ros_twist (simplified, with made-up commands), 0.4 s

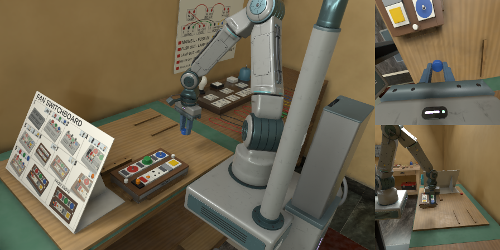R 407 -51 944, 0 1 -100, 99 -15 0, 26. Base. Camera -274 821 1578, 53 -69 -48, -75 -65 10

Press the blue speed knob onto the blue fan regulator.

twist: {linear: {x: 0.002, y: 0.223, z: -0.010}, angular: {x: -0.01, y: 0.01, z: 0.25}}
gripper: {position: 0.000}
cmd_vel: {linear: {x: 0.000, y: 0.000}, angular: {z: 0.000}}
